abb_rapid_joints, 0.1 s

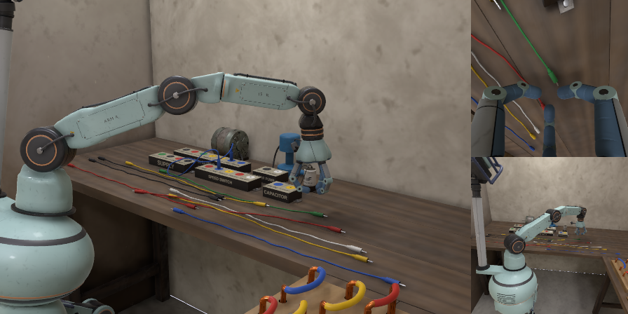R joints 50 55 36 6 77 1, 435 -540 73, 0 -10 -100, 63 -77 8, 28, tips 0 -22 133, 19 11 133, -19 11 133. Torso joints 134. Base. Camera -760 -1315 560, 72 64 -26, 66 -75 -1
MoveAbsJ [49.8,54.8,36.2,5.7,77.0,1.0], vmax, fine, tool0;
g_MoveTo 28.1;
Set_thumb [0.0,-22.1,132.7];
Set_index [19.1,10.9,132.6];
Set_middle [-19.1,10.9,132.8];
Set_torso [133.8];
Set_base [0.0,0.0,0.0];

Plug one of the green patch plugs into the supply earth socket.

MoveAbsJ [50.1,55.1,36.6,5.6,75.8,0.6], vmax, fine, tool0;
g_MoveTo 28.2;
Set_index [18.9,11.4,132.9];
Set_middle [-19.4,11.0,132.9];
